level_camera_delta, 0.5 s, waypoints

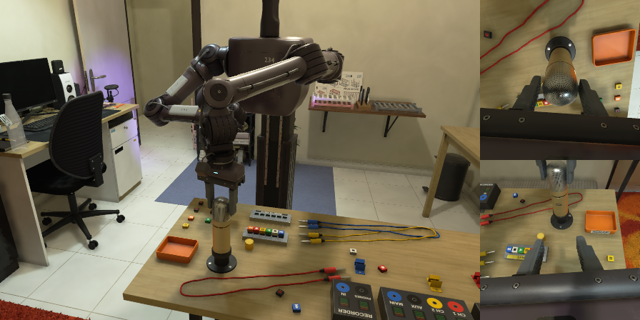R -26 405 921, -5 61 -79, -100 0 7, 46. L -40 428 731, 2 100 3, -88 0 48, 54. Base. Camera 607, 1 38 93, 100 -1 0

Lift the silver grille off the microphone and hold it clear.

R499501499 L501502497500499500506 B500500500
